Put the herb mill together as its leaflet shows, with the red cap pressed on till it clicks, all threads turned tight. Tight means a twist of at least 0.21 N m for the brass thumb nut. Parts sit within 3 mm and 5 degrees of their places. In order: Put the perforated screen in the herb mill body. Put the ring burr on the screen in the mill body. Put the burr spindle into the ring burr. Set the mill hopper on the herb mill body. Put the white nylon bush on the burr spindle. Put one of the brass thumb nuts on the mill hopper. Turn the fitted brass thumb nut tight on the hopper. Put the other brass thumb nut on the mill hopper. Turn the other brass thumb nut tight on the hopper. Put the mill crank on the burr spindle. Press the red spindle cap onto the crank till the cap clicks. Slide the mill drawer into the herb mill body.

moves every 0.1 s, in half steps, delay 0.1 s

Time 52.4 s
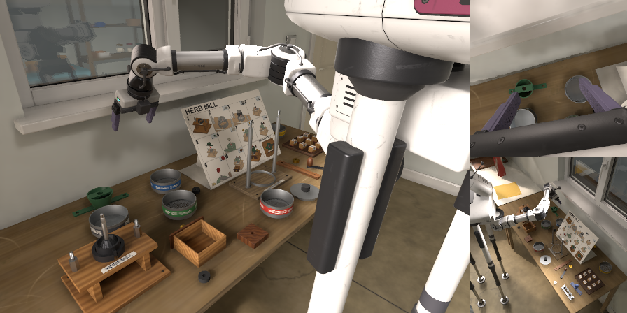C527 R429585466465586537572500569100e538537451

hold
R500502500
hold
hold
hold
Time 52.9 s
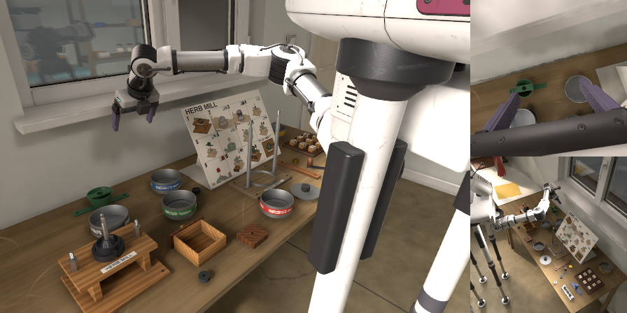C527 R429585466465586537572500569100e539537451

R479532486500488500500
R458564472500476500500
R447582467500472500500
R445584466500470500500
R445584464500468500500
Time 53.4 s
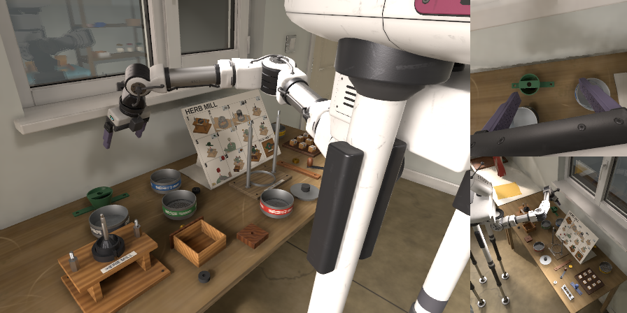C527 R419599461460586530560500580100e534544451

R445582464500468500500
R447578465499470502500
R455574469499474502500
R467562477499480502500
R479548484500486500500
